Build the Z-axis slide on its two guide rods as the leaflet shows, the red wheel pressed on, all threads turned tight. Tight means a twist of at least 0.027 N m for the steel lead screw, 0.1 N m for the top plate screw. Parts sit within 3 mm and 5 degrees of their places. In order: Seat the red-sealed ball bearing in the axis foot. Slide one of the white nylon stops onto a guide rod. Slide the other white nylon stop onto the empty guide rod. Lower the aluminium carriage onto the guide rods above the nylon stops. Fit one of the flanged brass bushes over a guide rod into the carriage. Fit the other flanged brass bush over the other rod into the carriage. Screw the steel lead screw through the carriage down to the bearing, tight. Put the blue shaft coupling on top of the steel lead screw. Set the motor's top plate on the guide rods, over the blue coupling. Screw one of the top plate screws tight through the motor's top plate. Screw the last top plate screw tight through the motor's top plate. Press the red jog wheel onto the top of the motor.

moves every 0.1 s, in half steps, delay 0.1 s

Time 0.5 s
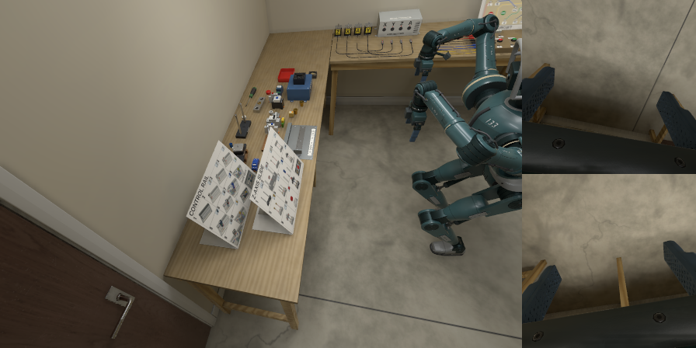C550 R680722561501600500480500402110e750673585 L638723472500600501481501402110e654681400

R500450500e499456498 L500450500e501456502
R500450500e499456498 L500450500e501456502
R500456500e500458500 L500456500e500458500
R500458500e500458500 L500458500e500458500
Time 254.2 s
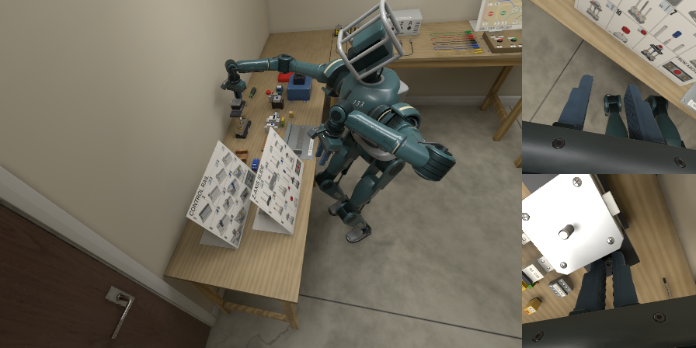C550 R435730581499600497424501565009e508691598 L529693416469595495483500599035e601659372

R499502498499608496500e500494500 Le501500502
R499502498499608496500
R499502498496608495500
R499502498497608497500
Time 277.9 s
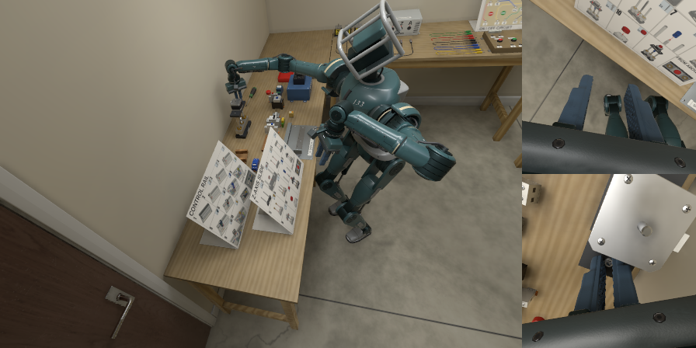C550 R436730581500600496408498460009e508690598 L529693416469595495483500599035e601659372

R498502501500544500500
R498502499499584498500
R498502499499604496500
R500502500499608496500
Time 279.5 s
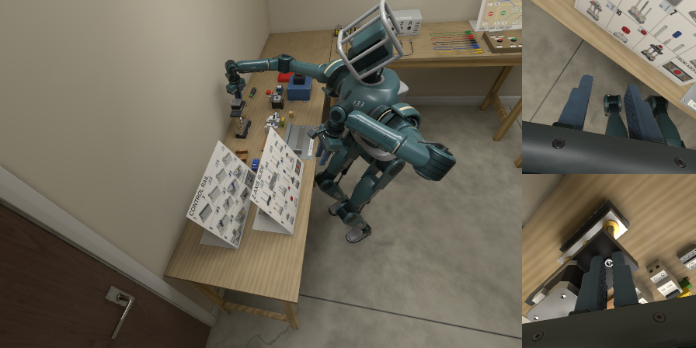C550 R435730581499600497581503558009e508691598 L529693416469595495483500599035e601659372

R499502498499606496500
R499502496499608496500
R499502496499608496500
R499502496499608496500
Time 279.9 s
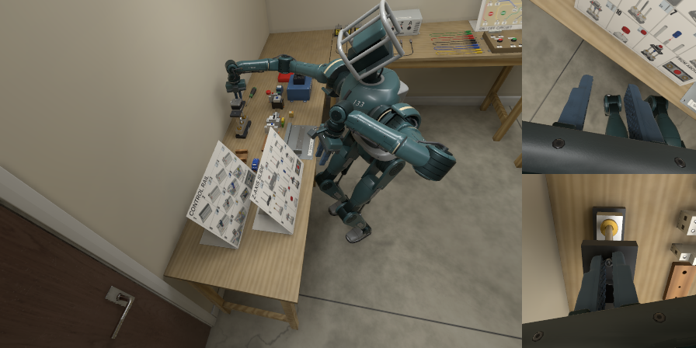C550 R436730581499600497598500482009e508691598 L529693416469595495483500599035e601659372

R499502496499608496500
R499502496499600496510
R499502496498562499508
R500502500498522499500
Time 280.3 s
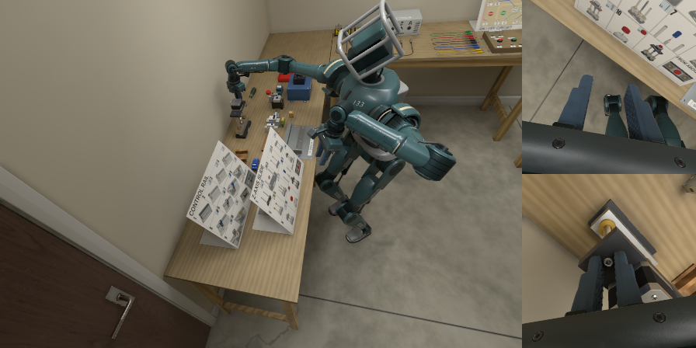C550 R435730580499600497567498425017e508692598 L529693416469595495483500599035e602659372

hold
R501498502500498500500
R499492504500484500500
R501486510501466502500
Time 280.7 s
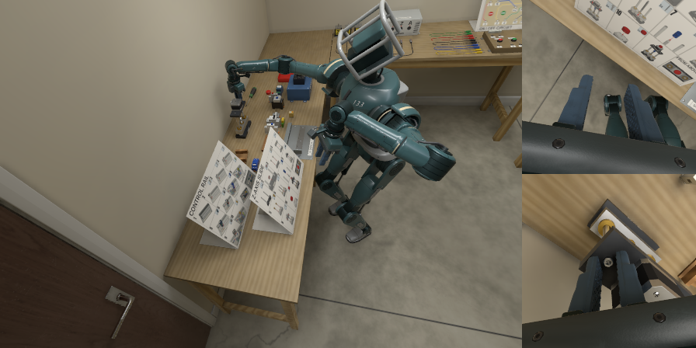C550 R435730581500600496569497427017e508692598 L529693416469595495483500599035e601659372

R500490508501436502500
R501496504501410504500
R499500498501398504500e501492502 Le500502500
R500500500501396504500
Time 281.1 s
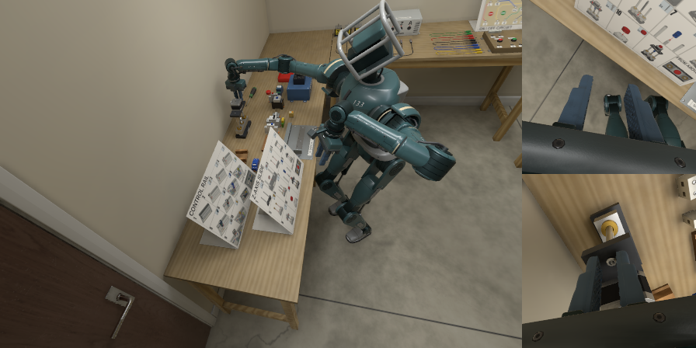C550 R436729582499600496598500479017e508691598 L529693416469595495483500599035e601659372

R500500500501396504500
R500500500499394504500
R500500500501394502500
R500500500501394504500
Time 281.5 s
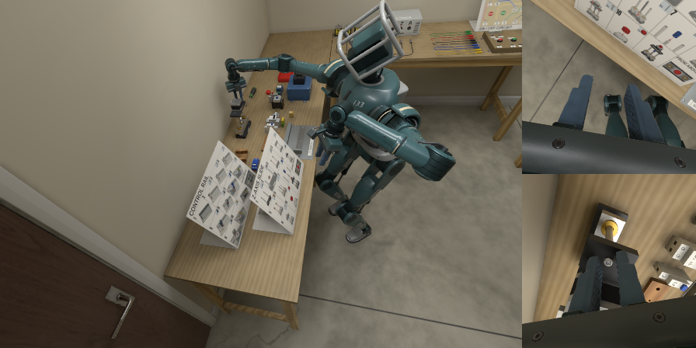C550 R436729582500600496584502554017e508690598 L529693416469595495483500599035e601659372

R500500500501396504500
R501500502501396504500
R500500500499396504500
R500500500499394504500
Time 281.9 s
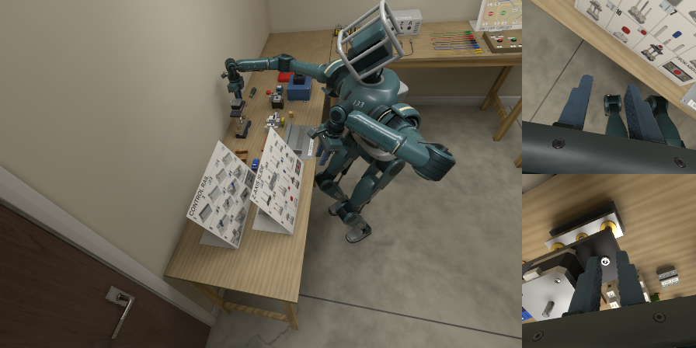C550 R436728582499600496521504598017e508690598 L529693416469595495483500599035e601659372

R500500500501396504500
R500500500501396504500
R499500498501394504500
R500500500501394504500
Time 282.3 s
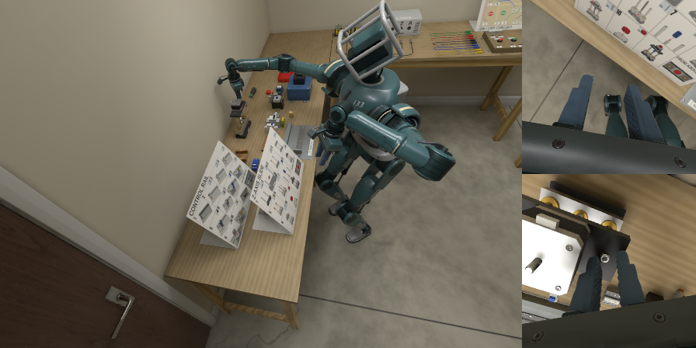C550 R436728582499600496446503584017e508690598 L529693416469595495483500599035e601659372

R500500500501394504500
R500500500501396502500
R500500500501396502500
R500500500501402504500
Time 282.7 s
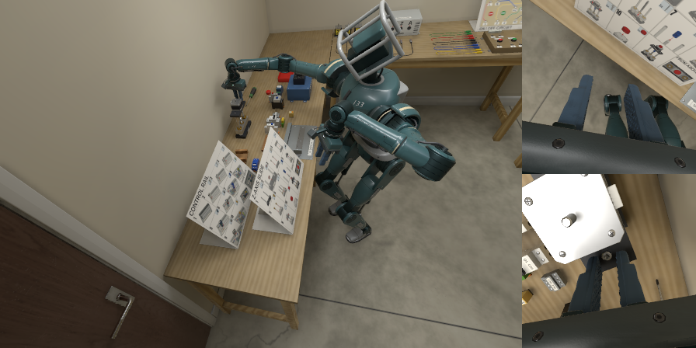C550 R436728582500600496402500522017e508690598 L529693416469595495483500599035e601659372

R500500500499438502500
R500500500500478500500
hold
R500500500500500500500
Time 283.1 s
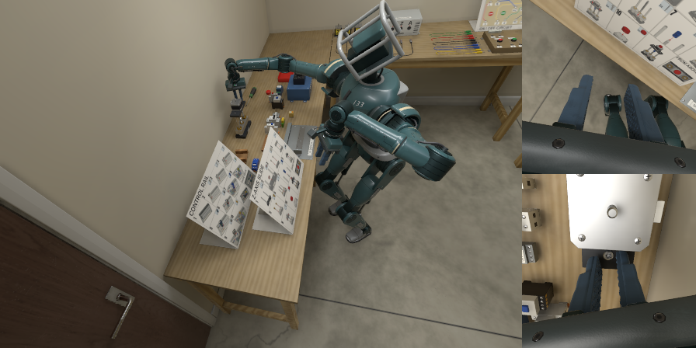C550 R435728582500600497400499494017e508690598 L529693416469595495483500599035e601659372

hold
hold
R499512496504500499500
R498522492508500498500e498500494
